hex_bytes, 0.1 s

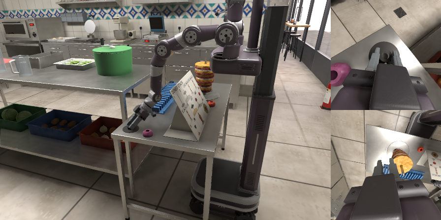R 456 165 1725, 1 100 8, 4 8 -100, 21. L -217 605 1127, -66 69 -30, -43 -1 90, 35. Base. Camera 1328, -1 41 91, 100 3 0

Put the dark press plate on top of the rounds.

800800800800800800C8285B8297747CC7EF831FFF800800800
